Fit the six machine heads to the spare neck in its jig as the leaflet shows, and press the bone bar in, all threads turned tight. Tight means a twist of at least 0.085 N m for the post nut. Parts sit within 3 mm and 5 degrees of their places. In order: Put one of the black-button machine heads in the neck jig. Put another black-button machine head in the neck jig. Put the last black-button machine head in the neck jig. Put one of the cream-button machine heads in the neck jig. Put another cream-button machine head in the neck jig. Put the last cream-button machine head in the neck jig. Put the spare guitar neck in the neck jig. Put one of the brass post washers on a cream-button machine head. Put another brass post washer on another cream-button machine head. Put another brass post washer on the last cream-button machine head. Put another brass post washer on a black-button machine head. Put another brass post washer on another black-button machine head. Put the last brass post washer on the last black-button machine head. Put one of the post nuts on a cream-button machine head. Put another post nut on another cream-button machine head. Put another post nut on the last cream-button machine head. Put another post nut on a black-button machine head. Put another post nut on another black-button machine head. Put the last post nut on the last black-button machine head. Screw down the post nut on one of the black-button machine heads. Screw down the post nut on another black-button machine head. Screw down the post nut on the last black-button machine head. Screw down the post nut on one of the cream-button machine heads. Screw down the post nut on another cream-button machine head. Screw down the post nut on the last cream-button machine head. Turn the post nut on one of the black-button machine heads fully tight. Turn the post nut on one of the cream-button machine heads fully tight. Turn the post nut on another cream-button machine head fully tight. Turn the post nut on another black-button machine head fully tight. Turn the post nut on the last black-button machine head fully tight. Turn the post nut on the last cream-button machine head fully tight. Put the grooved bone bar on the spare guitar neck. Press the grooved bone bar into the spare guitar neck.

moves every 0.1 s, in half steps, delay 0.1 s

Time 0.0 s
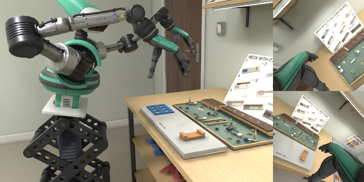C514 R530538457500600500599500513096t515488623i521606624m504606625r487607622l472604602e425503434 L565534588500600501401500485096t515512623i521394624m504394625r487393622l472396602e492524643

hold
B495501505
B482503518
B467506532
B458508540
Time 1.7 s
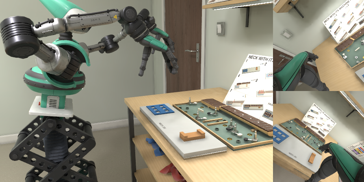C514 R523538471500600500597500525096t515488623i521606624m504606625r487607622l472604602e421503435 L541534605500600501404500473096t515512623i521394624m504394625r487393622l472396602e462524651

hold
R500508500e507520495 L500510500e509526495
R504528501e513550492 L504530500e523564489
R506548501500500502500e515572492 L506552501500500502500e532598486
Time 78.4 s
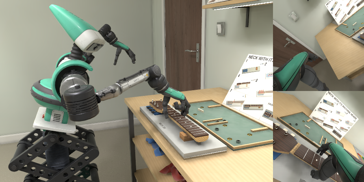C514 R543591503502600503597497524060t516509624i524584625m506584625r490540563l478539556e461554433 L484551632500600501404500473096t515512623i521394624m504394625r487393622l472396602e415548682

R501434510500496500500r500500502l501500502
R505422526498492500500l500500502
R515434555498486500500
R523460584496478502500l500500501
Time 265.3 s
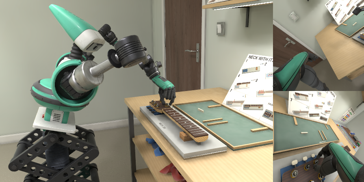C514 R539589542500600501588501453011t514528624i516563625m507545563r490543556l478542551e499521475 L484551633500600501404500473096t515512623i521394624m504394625r487393622l472396602e415548682

R498498502500378500500i499502501m500499507r500499503l500499504
R500498500500380500500r500497504
R500498498502386500500m500501504r500498504l501497504
R500500498502392500500m500500502l501498503
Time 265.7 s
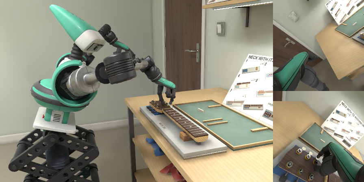C514 R539589542500600500591501542012t515528624i515566626m507544571r490540562l478540556e489534451 L484551632500600501404500473096t515512623i521394624m504394625r487393622l472396602e416548682

R500500500502398500500m500500502r500500502l501499503e478530470
R502498500502400500500m499500502r500500502
R502498500502402502500
R500500500502400502500m500500501r500501501e528536515 Le500500498
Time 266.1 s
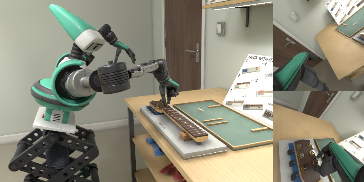C514 R539589542501600499542500591012t515528624i515565626m506544574r490540565l479539559e487539448 L484551632500600501404501473096t515512623i521394624m504394625r487393622l472396602e415548682

R500500502502396502500
R498502500502388504500
R498498502500380502500
R496500502500376502500e567504586
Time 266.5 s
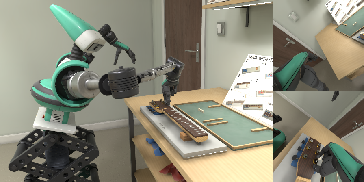C514 R539589542501600500468500595012t515528624i515565626m507544574r490540566l479539559e496544457 L484551632500600501404500473096t515512623i521394624m504394625r487393622l472396602e415548682

R498502502500376502500
R498504500498378502500e557498602
R498504500498384502500t500505500i500494500e544490597
R498502500498402502500i500493500
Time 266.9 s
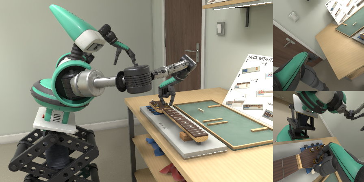C514 R539590542501600501413500549012t515528624i515565626m507544574r490540566l479539559e505545470 L484551632500600501404500473096t515512623i521394624m504394625r487393622l472396602e415547682

R498500500498428502500t500505500i500493500
R498500500498462500500t500505500i500498499
R500500498498486500500t500505500
Rt501501500i501495499
